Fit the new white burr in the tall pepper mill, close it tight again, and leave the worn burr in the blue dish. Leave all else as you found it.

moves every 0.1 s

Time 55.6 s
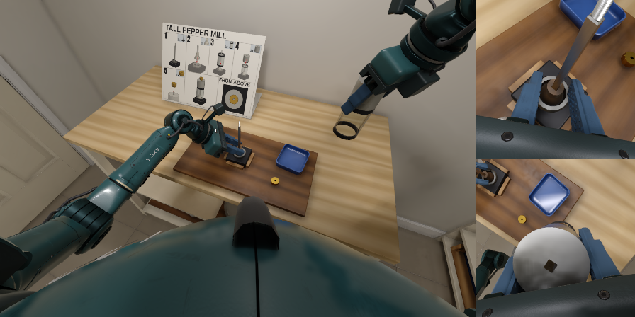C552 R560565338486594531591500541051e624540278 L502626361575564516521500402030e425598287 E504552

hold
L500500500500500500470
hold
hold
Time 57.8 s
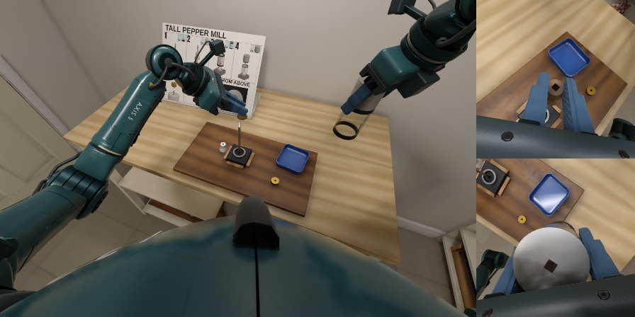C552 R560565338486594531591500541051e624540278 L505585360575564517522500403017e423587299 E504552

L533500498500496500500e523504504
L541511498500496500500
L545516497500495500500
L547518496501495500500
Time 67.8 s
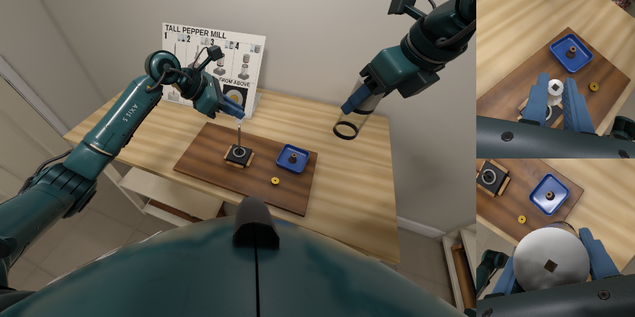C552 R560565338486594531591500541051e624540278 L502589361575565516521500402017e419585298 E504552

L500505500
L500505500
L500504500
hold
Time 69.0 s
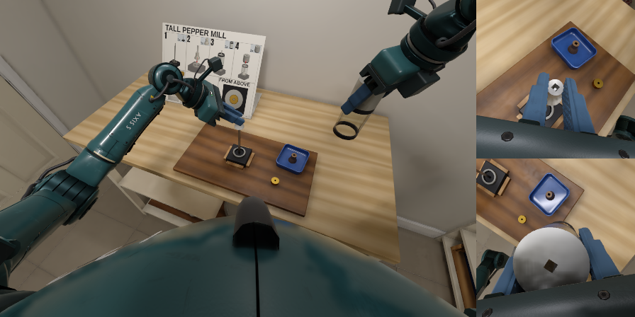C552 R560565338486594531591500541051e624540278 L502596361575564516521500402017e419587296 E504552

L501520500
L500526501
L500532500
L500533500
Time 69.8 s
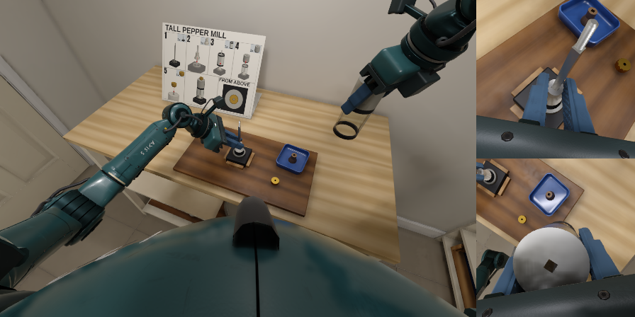C552 R560564338486594531591500541051e624540278 L502620361575565516521500402017e421595289 E504552

L500514500
L500510500
L500508500
L500504500
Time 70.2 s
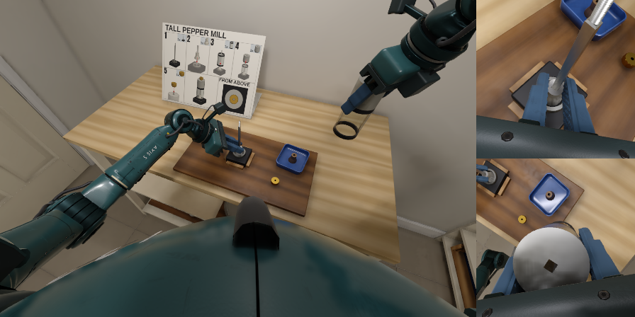C552 R560564338486594531591500541051e624540278 L502625361575564516521500402017e421596288 E504552

L500502500
L500502500500500500500
hold
L500502500500500500515
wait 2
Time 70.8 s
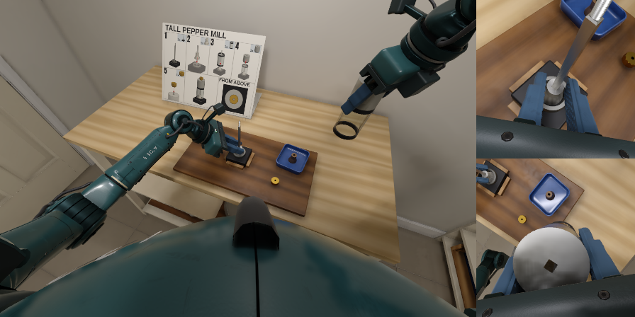C552 R560565338486594531591500541051e624540278 L502626361575564516521500402026e421596288 E504552

hold
R500499500 L499499500
L495497499
R499500500 L489494498
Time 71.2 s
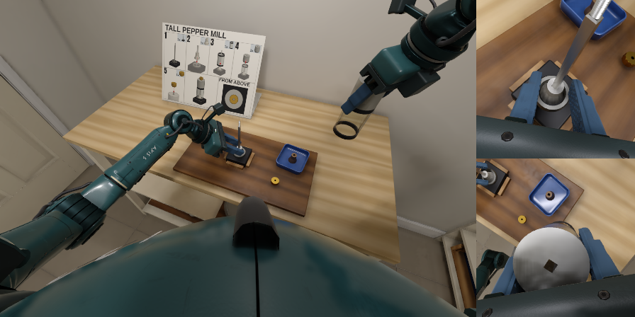C552 R560564338486594531591500541051e624540278 L502625361575564516521500402032e421596288 E504552

R494500502 L482489496
R488501505 L475486495500500500504e483498492
R477503510 L471485494
R467506514 L468485493499500500507
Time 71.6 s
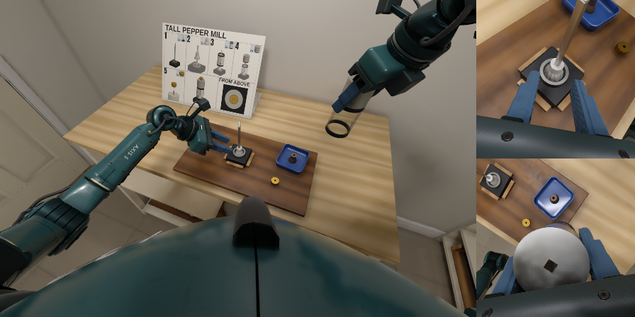C552 R555565340486594531591500542051e620540283 L491620358575564517521500402036e413595285 E504552

R459507516 L463483493
R455507518 L458482492500501500504
R454507519e465498532 L458482491
R454507519 L464484492
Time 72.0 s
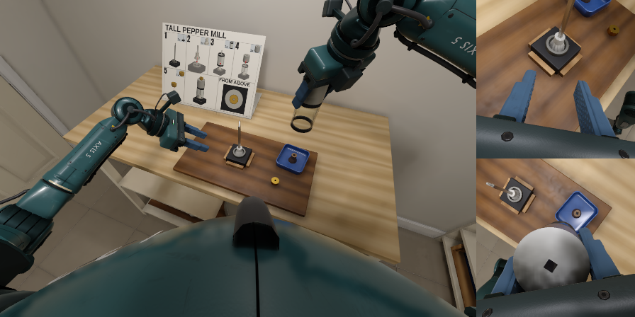C552 R536569348486594531591500541051e606540297 L474612355575564516521500402044e401591279 E504552

R454507519 L474488494
R454506519 L485493497
R455507519 L493497499
R456508518
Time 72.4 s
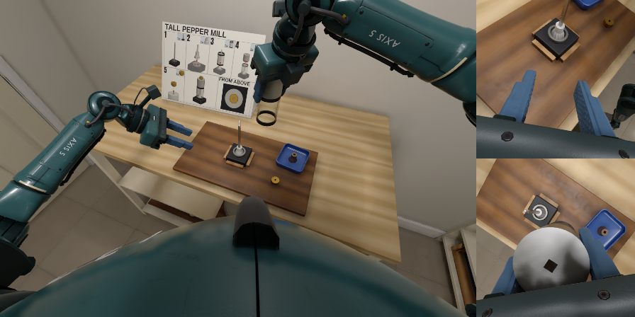C552 R515571356486594531591500541051e588540308 L466607353575564516521500402044e395587277 E504552

R460512516 L500500500
R468517513
R480527508
R491535504
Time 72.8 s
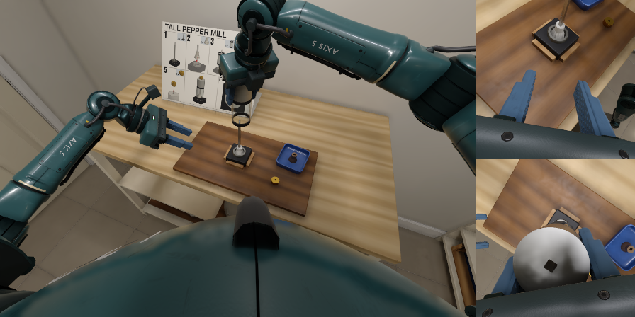C552 R501580362486594531591500541051e575543312 L466607353575564516521500402044e396587277 E504552

R498535502
R500531500
R501522499
R501513499
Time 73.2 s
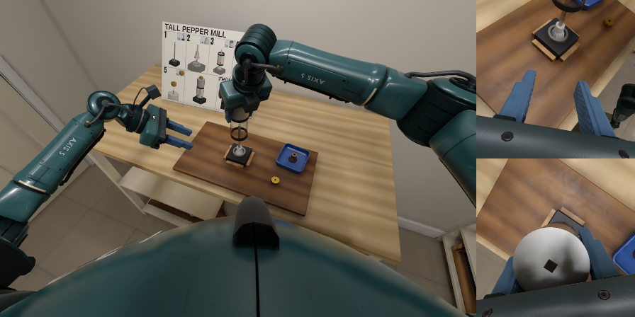C552 R500593362486594531591500542051e575549311 L466607353575564516521500402044e395587277 E504552

R500509500
R500508500
R500508500
R500506500
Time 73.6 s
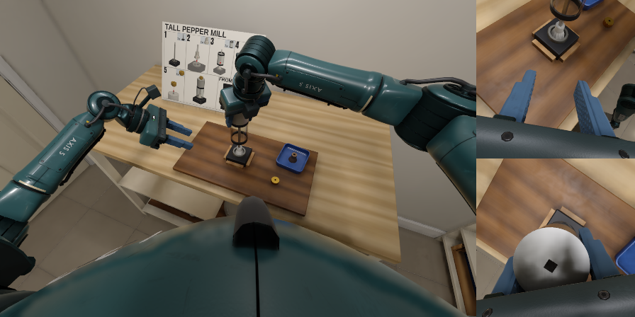C552 R500597362486594531591500542051e575551311 L466607353575564516521500402044e395587277 E504552

R500503500
hold
hold
R500503500
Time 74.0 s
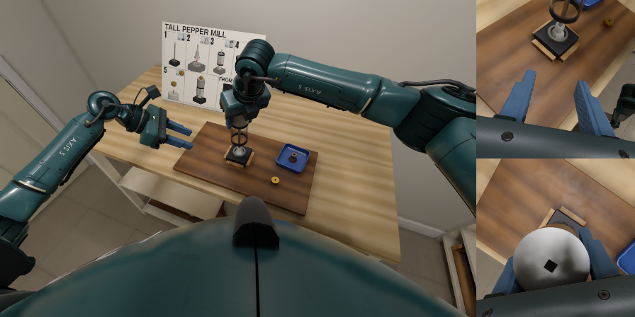C552 R500598362486594531591500542051e575552311 L466607353575564516521500402044e395587277 E504552

R500506500
R500509500
R500510499
R500514499
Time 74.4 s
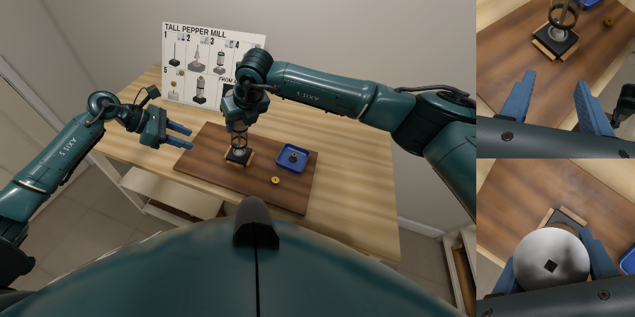C552 R500603362486594531591500542051e575554311 L466607353575564516521500402044e395587277 E504552

R500517500
R500518500
R500517499
R500513499
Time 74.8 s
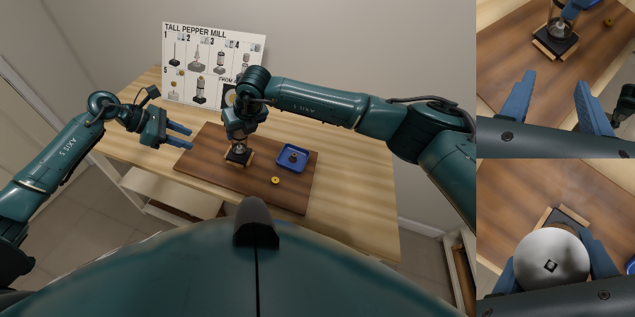C552 R500610362486594531591500542051e574557310 L466607353575564516521500402044e395587277 E504552

R500509500
R500507500
R500506500
R500503499
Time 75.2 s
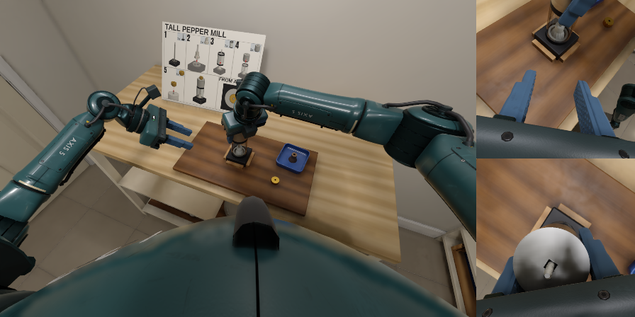C552 R500613362486594531591500542051e574559309 L466607353575564516521500402044e395587277 E504552

R500501499
hold
hold
R500502500500500500514
hold
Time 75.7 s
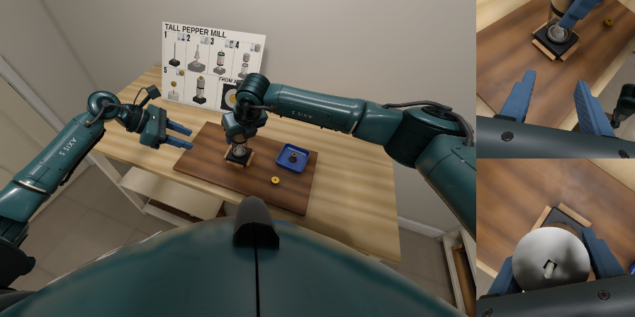C552 R500614362486594531591500542062e574559309 L466607353575564516521500402044e395587277 E504552

hold
hold
R500496500
R500490500
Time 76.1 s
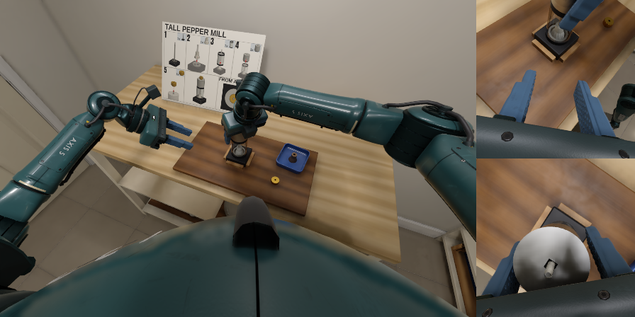C552 R500613362486594531591500542065e574559309 L466607353575564516521500402044e395587277 E504552

R500479500500500500503
R500466500
R501457500
R502454499500499499500
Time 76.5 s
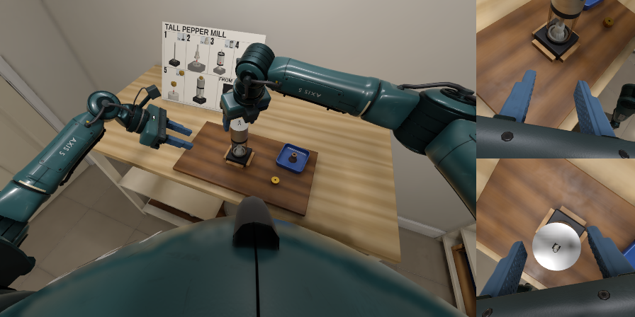C552 R500597362486594531591500542068e575553311 L466607353575564516521500402044e395587277 E504552

R508461494499494497500
R518474484498485494500
R529486475497477491494
R536496468496471490500
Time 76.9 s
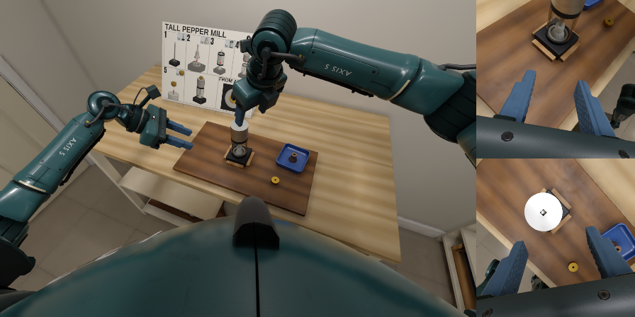C552 R508587356488596527580493560066e582545310 L466607353575564516521500402044e395587277 E504552

R538506464495466489490
R538513464494462489500
R534524469494460489495
R526537476494458491500
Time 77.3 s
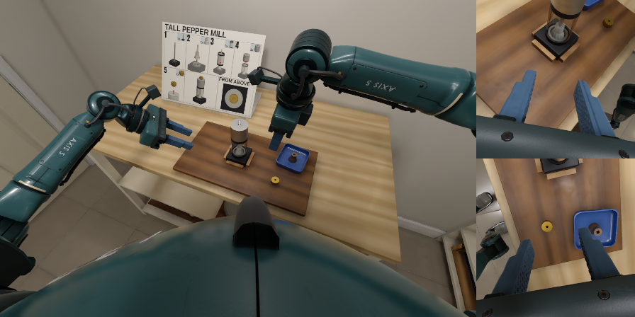C552 R525594340494599513526489596051e596546304 L466607353575564516521500402044e395587277 E504552

R516547483494459493497
R507551492495464494500
R503551497496468496497
R501548498496470497500
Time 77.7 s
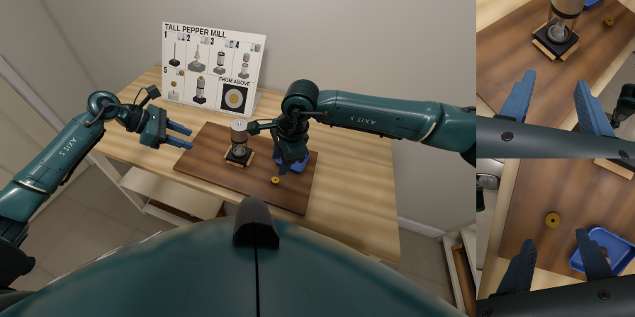C552 R529617337498600503473496596045e597554302 L466607353575564516521500402044e396587277 E504552

R501538498496476498500
R500525499498484499500
R500514500499492499500
R500505500500497500500
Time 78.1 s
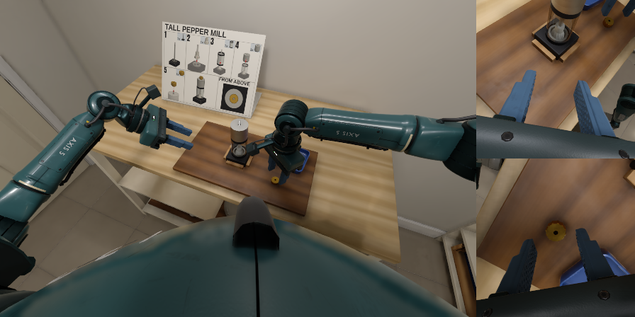C552 R528627336500600500453500588045e594558302 L466607353575564516521500402044e395587277 E504552

R500500500
R500499500500500500500
hold
R500502500500500500497
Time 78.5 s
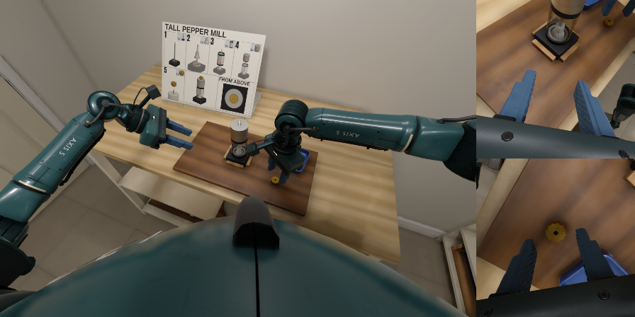C552 R529626336500600500453500588045e594558302 L466607353575564516521500402044e395587277 E504552

R500507500
R500512500500500500495
R500515500e496503500
R500515500
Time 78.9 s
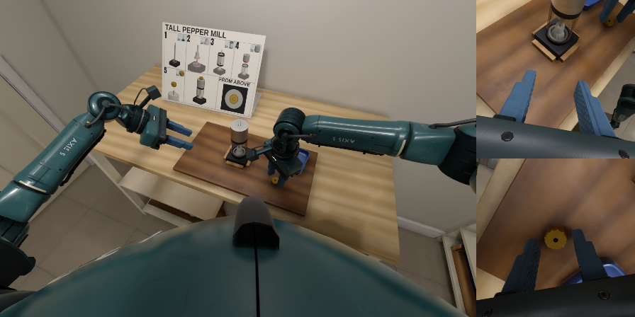C552 R529632336500600500453500588037e593560302 L466608353575564516521500402044e396588276 E504552

R500512500
R500508500
R500503500
hold
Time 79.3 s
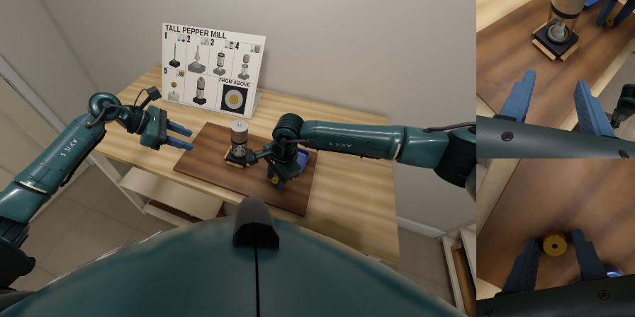C552 R529636336500600500453500588037e593562302 L466608353575564516521500402044e396588276 E504552

R500500500500500500462
R500500500
hold
hold
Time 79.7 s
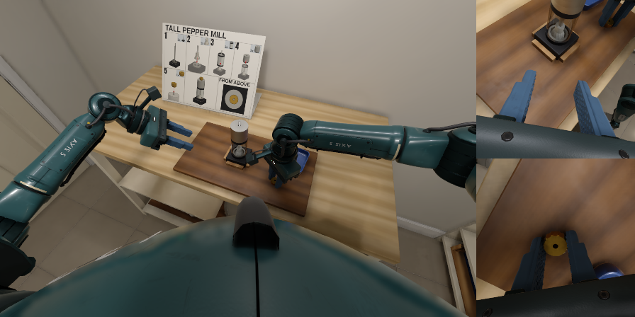C552 R529636336500600500453500588024e593562302 L466608353575564516521500402044e396588276 E504552

hold
hold
R500494500
R500488500
R500482500500497500500
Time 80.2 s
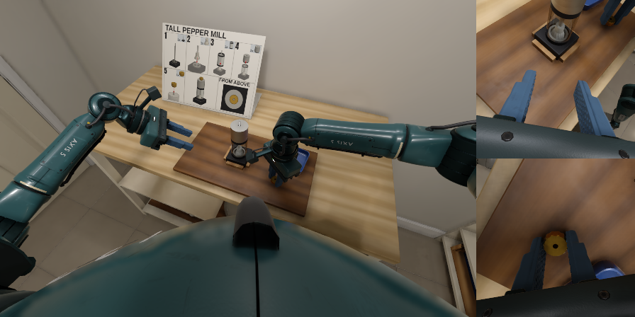C552 R528633336500600500453500588024e593561302 L466608353575564516521500402044e396588276 E504552

R500477500500492500500
R500469501500485500500
R501463501500479500500
R501458500499475500500
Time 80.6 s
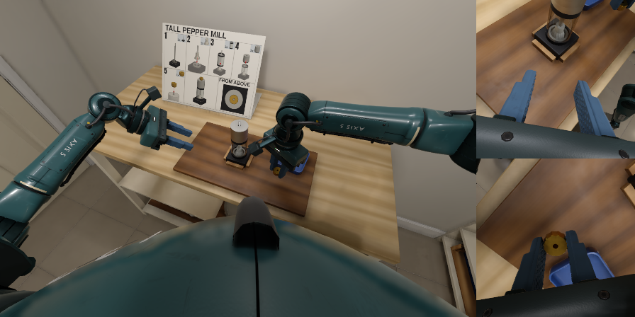C552 R529620336500600501435500576024e595554303 L466608353575564516521500402044e396588276 E504552

R499454500499472500500
R497452503500469501500
R495454506500467501500
R487458513500464500500
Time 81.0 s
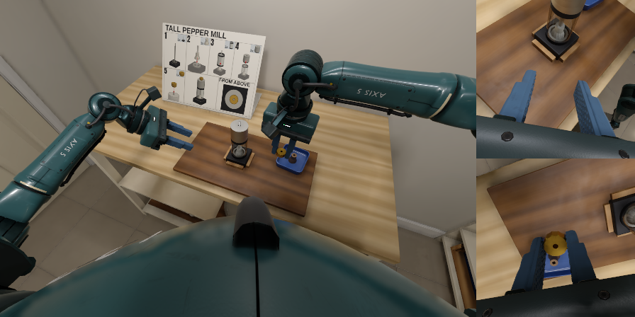C552 R528599337499600500408499538024e596544304 L466608353575564516521500402044e396588276 E504552

R478465520500462500500
R470478526500463500500
R465489531500466500500
R464497532500470500500
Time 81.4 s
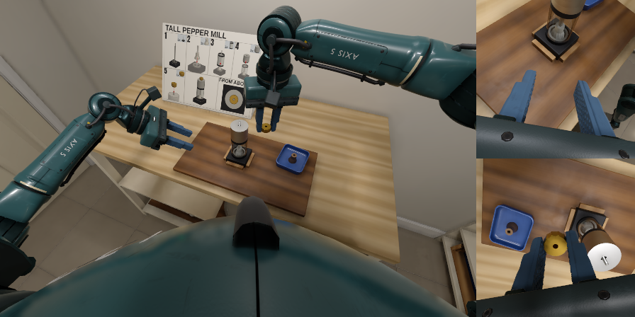C552 R515588348500600499401500484024e580538311 L466608353575564516521500402044e396588276 E504552

R466501531501473501500
R471503527501477501500
R477504521501483501500
R487507513501490500500
